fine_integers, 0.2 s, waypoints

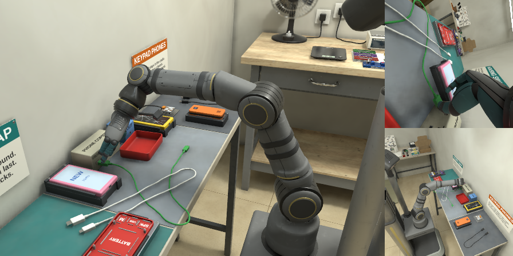R 533 113 903, 41 10 -91, -13 99 4, 14, tips 13 21 104, 13 58 105, 5 37 62. Base. Camera 68 742 1377, 31 -83 -46, -94 -35 0
53277,11256,90252,-1638,27054,997,1387,1299,2103,10403,1307,5814,10508,486,3685,6180,0,0,0

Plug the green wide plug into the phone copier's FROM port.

52388,11354,88452,-1153,27972,377,1542,1300,1988,10404,1327,5902,10504,479,3683,6154,0,-8,-5
